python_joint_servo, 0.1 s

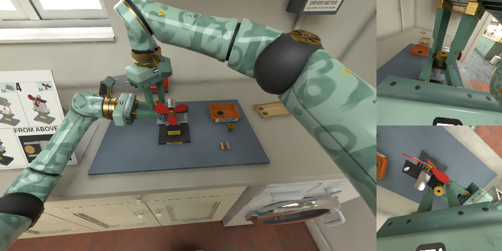R joints 109 -6 -87 59 -123 121 158, 518 63 1089, 0 -1 -100, -71 70 0, 31. L joints 46 28 -27 91 -91 82 -84, 519 65 1053, 1 -99 -14, -100 -1 1, 32. Torso joints 316. Base. Head -5 46. Camera 155 -6 1352, 69 -6 -72, -8 -100 0
right.servo_j([1.902, -0.098, -1.513, 1.022, -2.154, 2.116, 2.756])
right.gripper.move(0.031)
left.servo_j([0.802, 0.483, -0.467, 1.588, -1.593, 1.433, -1.471])
left.gripper.move(0.032)
torso.move(0.316)
base.move(0.000, 0.000, 0.000)
head.move(-0.080, 0.802)

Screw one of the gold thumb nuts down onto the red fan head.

right.servo_j([1.926, -0.098, -1.524, 1.016, -2.133, 2.118, 2.646])
right.gripper.move(0.039)
left.servo_j([0.803, 0.485, -0.468, 1.591, -1.595, 1.433, -1.466])
left.gripper.move(0.000)
